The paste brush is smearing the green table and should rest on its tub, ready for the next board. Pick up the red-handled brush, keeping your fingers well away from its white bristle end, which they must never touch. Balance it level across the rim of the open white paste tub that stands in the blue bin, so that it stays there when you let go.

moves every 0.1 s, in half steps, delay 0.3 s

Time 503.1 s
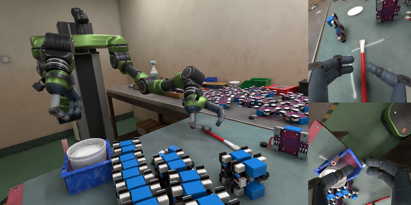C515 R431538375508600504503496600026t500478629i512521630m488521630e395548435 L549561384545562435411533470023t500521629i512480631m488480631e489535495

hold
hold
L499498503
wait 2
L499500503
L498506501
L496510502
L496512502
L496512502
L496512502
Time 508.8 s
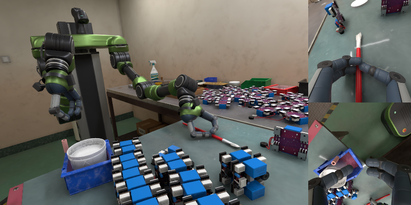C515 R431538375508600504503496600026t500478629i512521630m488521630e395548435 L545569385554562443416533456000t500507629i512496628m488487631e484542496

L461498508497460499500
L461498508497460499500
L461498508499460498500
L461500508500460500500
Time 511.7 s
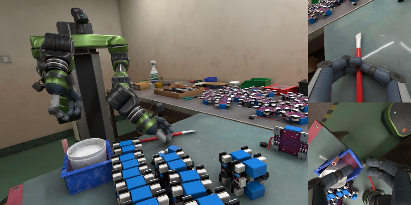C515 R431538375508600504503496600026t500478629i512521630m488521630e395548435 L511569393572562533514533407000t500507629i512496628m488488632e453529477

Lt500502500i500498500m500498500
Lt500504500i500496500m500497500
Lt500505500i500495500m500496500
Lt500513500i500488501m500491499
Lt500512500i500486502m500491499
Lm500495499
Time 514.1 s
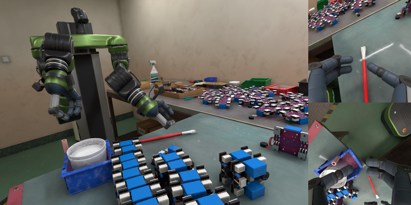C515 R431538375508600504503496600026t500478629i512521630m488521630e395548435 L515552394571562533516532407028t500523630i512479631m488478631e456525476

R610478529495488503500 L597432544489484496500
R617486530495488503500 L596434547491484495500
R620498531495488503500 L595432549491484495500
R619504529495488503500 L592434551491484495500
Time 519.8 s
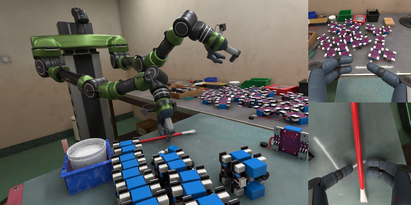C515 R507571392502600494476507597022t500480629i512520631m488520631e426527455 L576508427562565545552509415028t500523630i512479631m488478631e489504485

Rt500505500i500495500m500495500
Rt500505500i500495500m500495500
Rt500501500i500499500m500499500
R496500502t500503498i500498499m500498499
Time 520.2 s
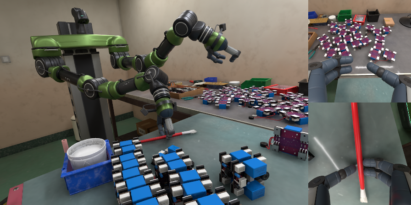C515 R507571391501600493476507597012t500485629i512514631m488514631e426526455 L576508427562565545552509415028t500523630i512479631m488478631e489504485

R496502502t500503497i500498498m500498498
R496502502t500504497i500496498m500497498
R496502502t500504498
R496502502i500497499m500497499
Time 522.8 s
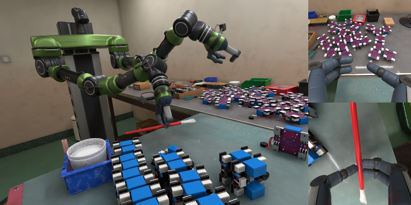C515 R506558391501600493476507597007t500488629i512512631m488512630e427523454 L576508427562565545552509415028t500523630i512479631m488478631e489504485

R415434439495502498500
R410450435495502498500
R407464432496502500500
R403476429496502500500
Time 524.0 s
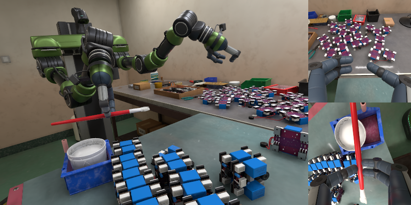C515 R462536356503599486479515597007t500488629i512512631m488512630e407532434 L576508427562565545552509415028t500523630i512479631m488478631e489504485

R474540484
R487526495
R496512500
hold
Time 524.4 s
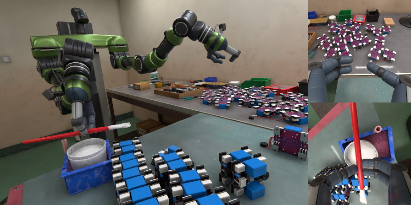C515 R452543349503599484480516597007t500488629i512512631m488512630e402537432 L576508427562565545552509415028t500523630i512479631m488478631e489504485

hold
Rt500503499i500496498
hold
hold
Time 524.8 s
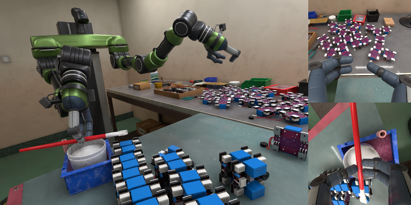C515 R451546348503599483480517597007t500488629i512512631m488512630e400539433 L576508427562565545552509415028t500523630i512479631m488478631e489504485

R499498503499500498500
R502498504
hold
hold
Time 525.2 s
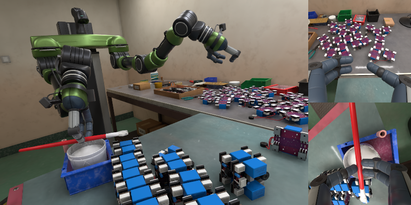C515 R451546348503599483480517597007t500488630i512512630m488512630e400539433 L576508427562565545552509415028t500523630i512479631m488478631e489504485

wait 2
R498500501
R496504502
R496506502
R496508502
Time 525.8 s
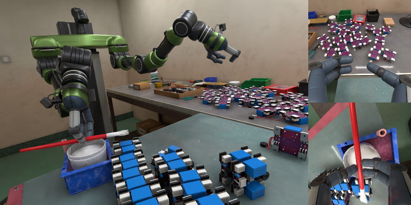C515 R451546348504599483481517597007t500488630i512512630m488512630e400539433 L576508427562565545552509415028t500523630i512479631m488478631e489504485

R498508501
R499508503
R499506503
R499506503
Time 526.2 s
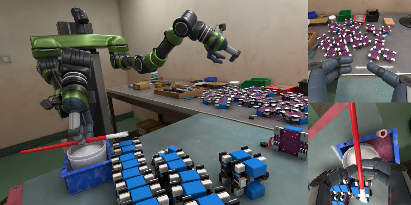C515 R451548348504599483481517597007t500488630i512512630m488512630e400540433 L576508427562565545552509415028t500523630i512479631m488478631e489504485

hold
R498504501
R498504501
R499504503
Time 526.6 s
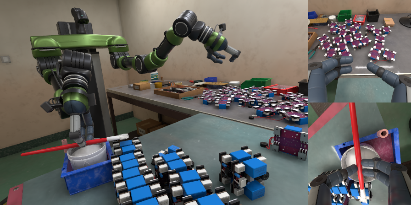C515 R451549348504599483481517597007t500488630i512512630m488512630e400541433 L576508427562565545552509415028t500523630i512479631m488478631e489504485

R499504503
R499504503
R499506503
R498498501
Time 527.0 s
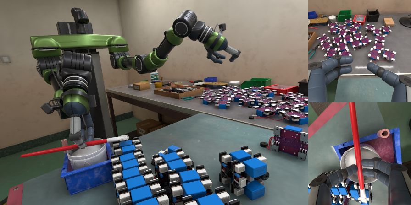C515 R451550348504598483481517597007t500488630i512511630m488512630e399541434 L576508427562565545552509415028t500523630i512479631m488478631e489504485

hold
hold
hold
hold
hold
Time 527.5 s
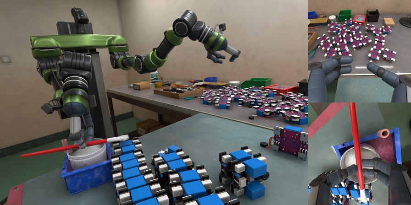C515 R451550348504598483481517597006t500488629i512511630m488512630e399541434 L576508427562565545552509415028t500523630i512479631m488478631e489504485

Rt500502499i500499500m500498500
Rt500501500m500499500
Rt500499500i500501500m500501500
Rt500497500i500503500m500503500
R499500503t500496500i500504500m500504500
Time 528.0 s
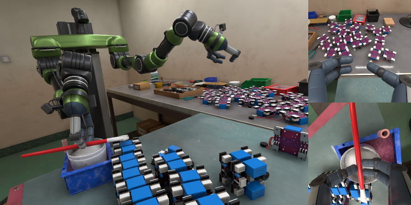C515 R451550348504599483481517597007t500488630i512512631m488512631e399541434 L576508427562565545552509415028t500523630i512479631m488478631e489504485

Rt500494500i500506500m500506500
Rm500504500
hold
Ri500504501
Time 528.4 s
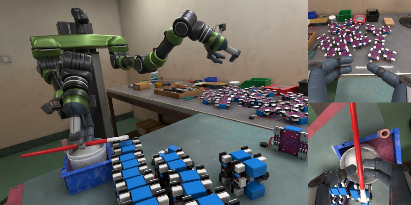C515 R451550348504599483481517597013t500484630i512514630m488515631e399541434 L576508427562565545552509415028t500523630i512479631m488478631e489504485

hold
R498498501i500503501
R498496501
R498492501
R499486503
R499476503i500499500
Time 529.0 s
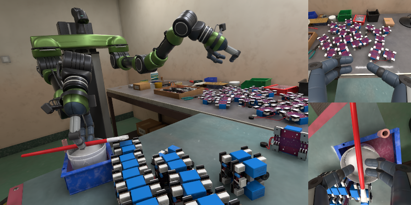C515 R451550348503599483480517597021t500481630i512519631m488518631e399541434 L576508427562565545552509415028t500523630i512479631m488478631e489504485

R499464503
R498448505
R491430513i500499500
R481416529
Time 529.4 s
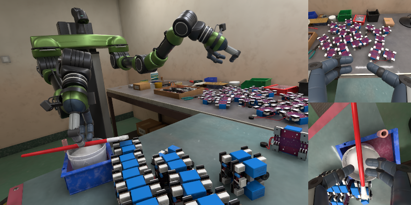C515 R451547348504599483481517597021t500481630i512520631m488518631e400540433 L576508427562565545552509415028t500523630i512479631m488478631e489504485

R465410552
R453416572
R443432588
R440450591
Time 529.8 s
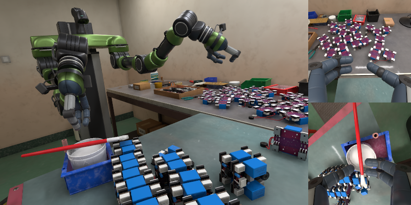C515 R448533352504598483481518597021t500481630i512519631m488518631e401536432 L576508427562565545552509415028t500523630i512479631m488478631e489504485

R446468582
R458480560
R476492534
R489496514
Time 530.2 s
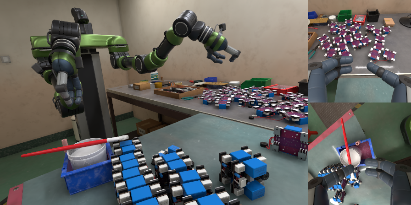C515 R438523367504598482480518596021t500481630i512519631m488518631e400541434 L576508427562565545552509415028t500523630i512479631m488478631e489504485

hold
hold
hold
hold
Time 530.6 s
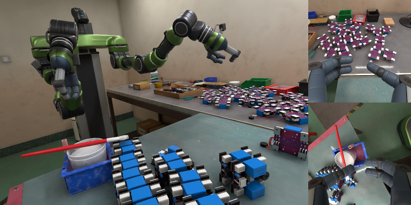C515 R436522371504598483480517597021t500481630i512519631m488518631e400542435 L576508427562565545552509415028t500523630i512479631m488478631e489504485

hold
hold
hold
hold
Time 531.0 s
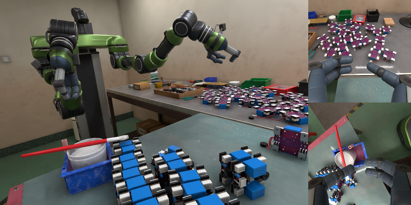C515 R436522371504599483481517597021t500481630i512519631m488518631e400542435 L576508427562565545552509415028t500523630i512479631m488478631e489504485

hold
hold
hold
hold
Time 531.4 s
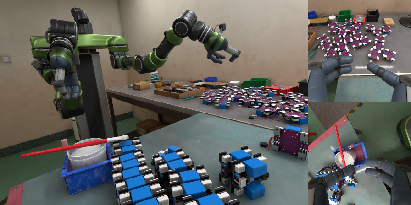C515 R436522371504599483481517597021t500481630i512519631m488518631e400542435 L576508427562565545552509415028t500523630i512479631m488478631e489504485

done
